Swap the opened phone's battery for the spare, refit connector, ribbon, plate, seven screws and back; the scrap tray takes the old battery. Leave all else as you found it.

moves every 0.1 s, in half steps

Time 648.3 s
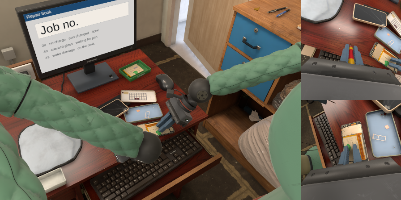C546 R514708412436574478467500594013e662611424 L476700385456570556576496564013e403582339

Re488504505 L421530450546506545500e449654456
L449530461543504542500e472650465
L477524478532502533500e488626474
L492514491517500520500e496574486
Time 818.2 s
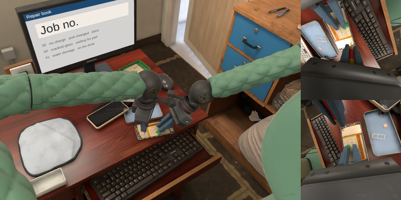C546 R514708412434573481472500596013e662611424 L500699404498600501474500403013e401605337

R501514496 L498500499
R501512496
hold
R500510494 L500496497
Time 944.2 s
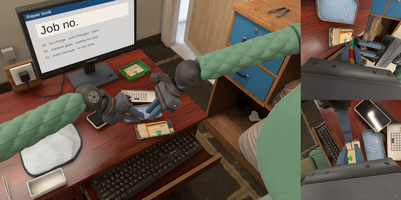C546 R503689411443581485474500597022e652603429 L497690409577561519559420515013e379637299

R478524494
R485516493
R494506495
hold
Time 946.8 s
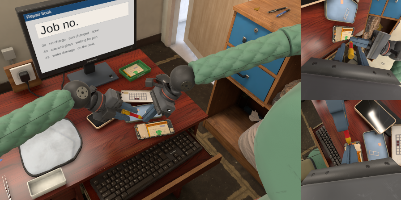C546 R499694411443581484474501597001e648606431 L487682407577561519559421516035e375634292

L416438469492488482540e471498427
L437458472489488480540e481512439
L471482485493494486540
L493494496498498496534
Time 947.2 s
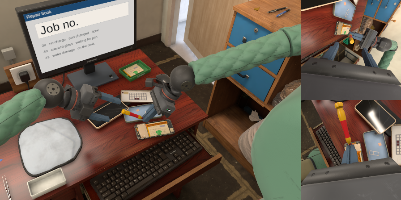C546 R499694410443581484474501597001e649606431 L474673402582553521548416524079e370633279

hold
hold
hold
L501496496
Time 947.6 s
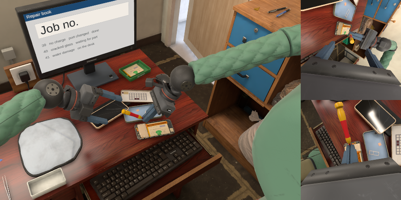C546 R499694411443581484474501597001e648606431 L474674402582553521548416524095e370633279

hold
hold
hold
R508494499497508497500 L486496485490486478500
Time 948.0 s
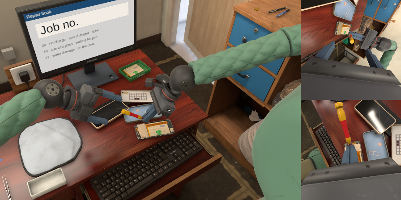C546 R499694411444581484475501597001e648606431 L474673402583552522547415525095e370633279

R519492503492516493500e501494498 L471496472478474458500
R532490506488526487500e511486496 L460498463474468448500
R540488508482536481500 L460494463474466448500
R549492511476546476500 L461498466472466447500e508562414
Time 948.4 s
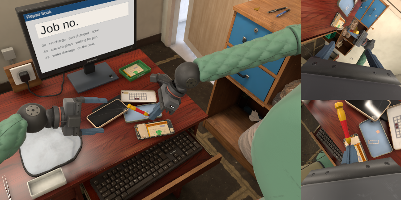C546 R505693412448584487493511599001e653603429 L467673396590529533512412546095e369644262

R547494516474554475500 L462496470473468448500e512560418
R544498522474560475500 L466498476478472455500e521568426
R542502525474564472500 L471498478483476462500e529578433
R542504528475568471500 L476498482486482470500e532570448
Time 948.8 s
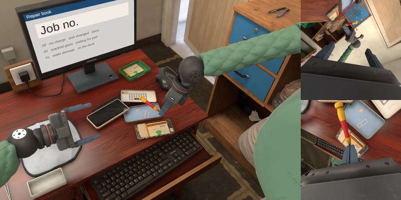C546 R516693418461592490543528586001e657602427 L459673390587504550470425559095e373656245

R539506531478572470500 L483498486490486478500e529556464
R538506533479576472500 Le519534484
R536506531484576473500 L500498497
R538506533487576473500
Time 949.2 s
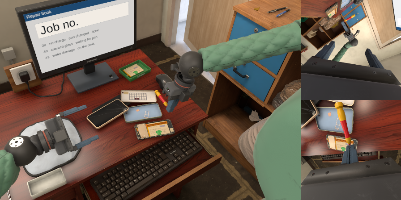C546 R524694425476597494586524545001e657600427 L457673389584500554462429560095e376663239

R538510533490576475500e482494508 L501498498500500500500
R535518527491574477500
R529526522496570478500
R519534511499564480500
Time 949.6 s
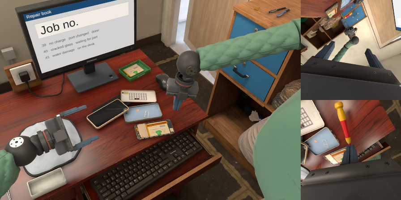C546 R530698430489599497599511499001e655600428 L457673389584500554462429560095e376663238

R512540505502558483500
R506538502502552486500e459514517
R503530500502542489500e460510516
R503520497501524493500
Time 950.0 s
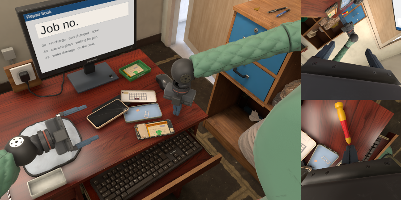C546 R532707431500600500592500460001e649603431 L457673389584500554462429560095e376663239

R503514497 L500498497
R500506497
R498500499
hold
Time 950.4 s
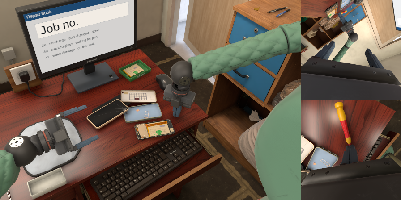C546 R532709431500600499591500459001e648604431 L457673389584500554462429560095e376663238

hold
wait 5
R503498500 L501496498
hold
hold
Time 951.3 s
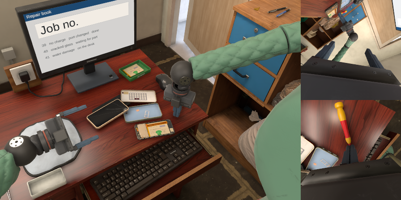C546 R532709431500600499591500459001e648604431 L457673389584500554462429560095e376663238

L501498498
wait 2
R500500497
R500504497
R500506497
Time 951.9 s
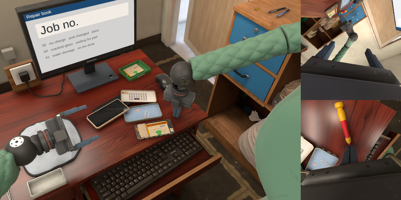C546 R532710431500600499591500459001e648604431 L457673389584500554462429560095e376663239

R501504498
hold
hold
hold
R500496497500500500519
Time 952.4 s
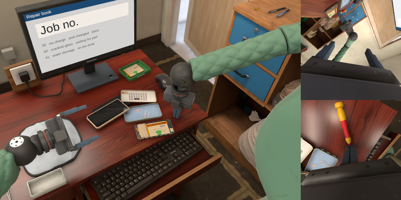C546 R532711431500600499591500459001e648604431 L457673389584500554462429560095e376663239

hold
hold
hold
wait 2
R501486498
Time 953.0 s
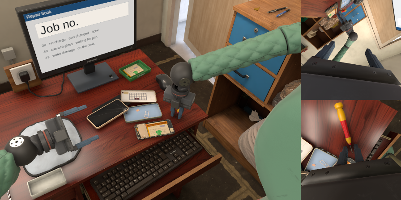C546 R532710431500600499591499459020e648604431 L457673389584500554462429560095e376663239

R501476498
R501468498502492501500
R498464499500482500540
R490454505500468500540e486476507
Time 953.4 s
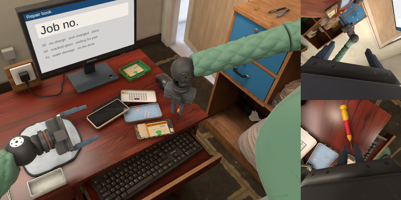C546 R532704431500600499595500468020e649602431 L458673389584500554462429560095e376663239

R478448513500454500540
R462460520500442500540
R448478526500434500536
R443488533500428500500e429488524
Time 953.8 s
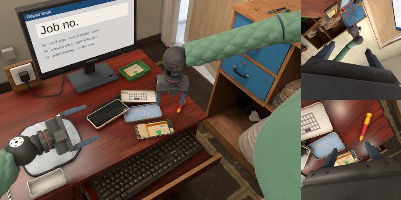C546 R523697436500600499599500511084e643598433 L457673389584500554462429560095e376663239

R440488536500422500500
R442488534500420500500
R441490531500418500500
R444490531502418501500e427498517
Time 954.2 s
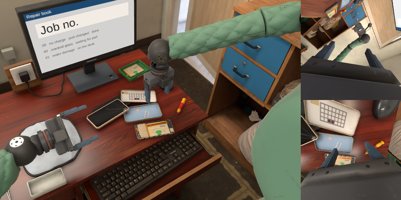C546 R510695444501600499576500565084e630596437 L457673389584500554462429560095e376663239

R440488533502416501500e429496515 Le503508508
R443490533502422501500e431500512
R444492531500426500500e433508511 Le501510508
R443486533500432500500e431504509
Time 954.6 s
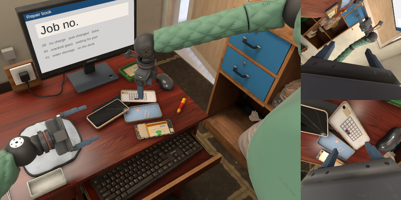C546 R498694451501600499530500595084e618595439 L457673389584500554462429560095e376664239

R444488531502436501500e431504509
R459510523502444501500e442520506
R474518515502454501500e456522505
R493532505500472500500e469528502
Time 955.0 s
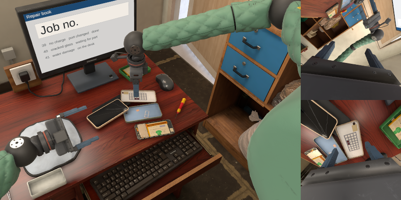C546 R490696455500600500496500600084e608597440 L457674389584500554462429560095e376664238

R499518504
hold
R503500497
hold
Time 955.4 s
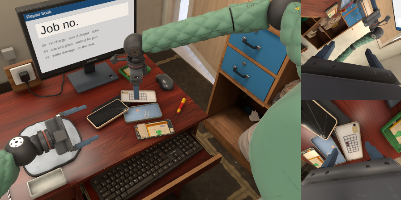C546 R490699456500600500491500600084e607598440 L457673389584500554462429560095e376663238

R501498498
hold
hold
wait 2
R503506500497500503500e492508501 Le508498509
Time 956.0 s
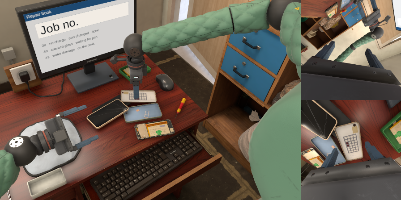C546 R489699456500600500491500600084e607598440 L457673389584500554462429560095e376663238

R503516500493500508500
R503524500494502510500
R504528498495502509500
R503520500
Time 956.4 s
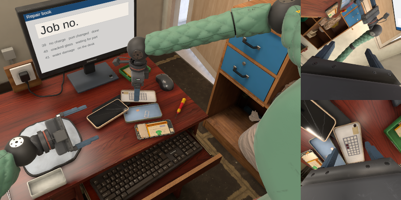C546 R490704456495600496492504600084e609601440 L457673389584500554462429560095e377662238

R500514500
R498506499
hold
hold
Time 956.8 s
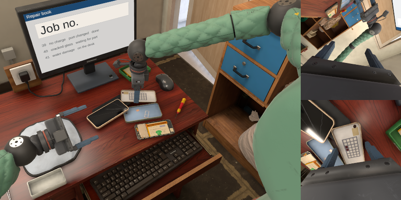C546 R489706456494600496492504600084e609603440 L457673389584500554462429560095e377662238

hold
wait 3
R501504498
R501510498
R503512497
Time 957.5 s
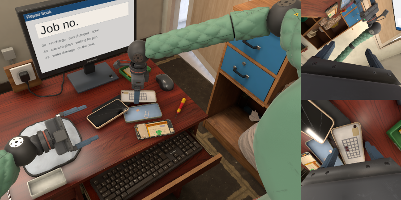C546 R489707456494600496492504600084e609604440 L457673389584500554462429560095e377662238

R501508498
hold
hold
hold
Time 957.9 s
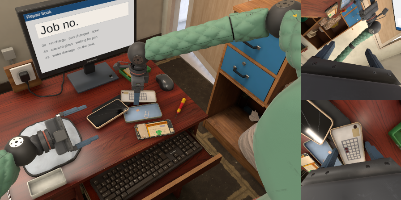C546 R489709456494600496492504600084e609604440 L457673389584500554462429560095e377662238

hold
hold
R503498500
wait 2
R503496500
hold
R501496498499500502497
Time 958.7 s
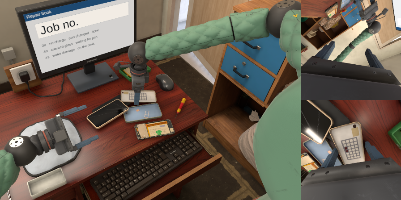C546 R490709456494600496492504600084e609604440 L457673389584500554462429560095e377662238

hold
hold
R501498498500500500497
hold
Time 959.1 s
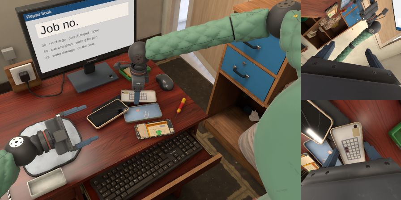C546 R490709456493600495492505600078e609605440 L457673389584500554462429560095e377662238

R503498500500500500497
hold
R501496498500500500497
R501496498
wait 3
R503494500
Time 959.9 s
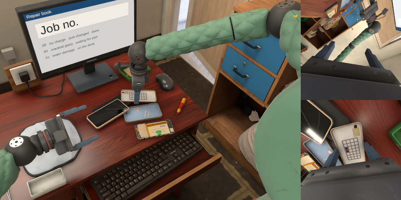C546 R490709456494600495492505600076e609605440 L457673389584500554462429560095e377662238

R504486501e492494501
R504458501e493480502
R502428494497502500500
R498412475482514500500
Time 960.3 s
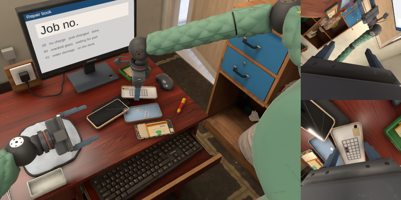C546 R490702456493600494492505600076e611600440 L457673389584500554462429560095e376663238

R491408455463528500500
R487426441452538501500e497508500
R482438435445542503500e497520500
R480448435442542503500e504532498
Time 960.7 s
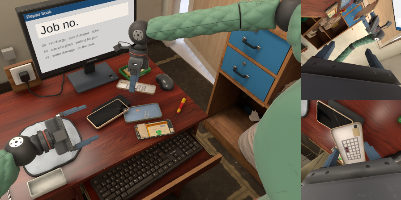C546 R488687447489595471512531594076e614599440 L457673389584500554462429560095e377662238

R481454436443542501500e504542498
R481458436443542501500e508544497
R481470436445542503500e515550495
R480476438445544503500
